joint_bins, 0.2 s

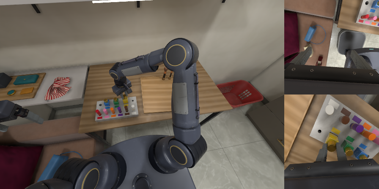R joints -19 47 16 92 -34 59 -157, 455 6 110, 0 0 -100, -49 87 0, 24. L joints -20 -18 -27 103 -28 91 -7, 271 385 322, 0 0 -100, 0 -100 0, 110. Torso joints 482. Camera 41 -16 704, 55 -14 -83, -24 -97 0

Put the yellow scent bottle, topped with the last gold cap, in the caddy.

129 131 127 129 126 124 129 0 128 128 128 128 128 128 128 255 128
